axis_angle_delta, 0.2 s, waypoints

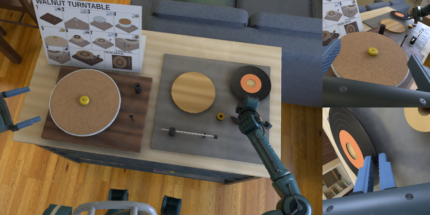R 639 -384 32, 72 -12 -68, -67 12 -73, 10. L 440 398 236, 55 -80 -24, -82 -57 0, 108. Base. Camera 195 -79 1137, 31 4 -95, 14 -99 0

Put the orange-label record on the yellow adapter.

right position: -0.1 0.0 1.2; rotation: -0.18 -0.98 -0.08 6.3; gripper: 0.7
left position: 0.0 0.0 0.0
